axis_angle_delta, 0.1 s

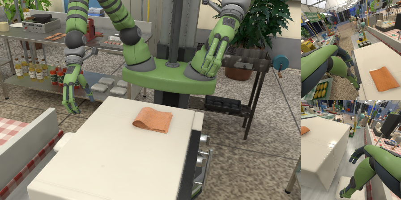R 662 -213 235, 6 33 -94, 100 -7 4, 91, tips 15 -17 143, 23 89 143, 6 89 144. L 705 207 459, 16 -24 -96, -98 -11 -13, 56, tips 15 0 145, 23 -71 144, 6 -71 144. Camera 1397 217 722, -85 -20 -48, -26 97 5

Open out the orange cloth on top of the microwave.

right position: 1.2 3.2 6.1; rotation: -0.93 0.33 0.14 3.6; gripper: 7.4; thumb: 0.0 1.4 0.1; index: 0.0 -0.4 0.0; middle: 0.0 -0.5 0.0
left position: 1.3 -1.1 -2.7; rotation: -0.81 -0.49 0.31 6.3; gripper: 4.5; thumb: 0.0 -1.1 0.1; index: 0.0 0.2 0.0; middle: 0.0 0.2 0.0
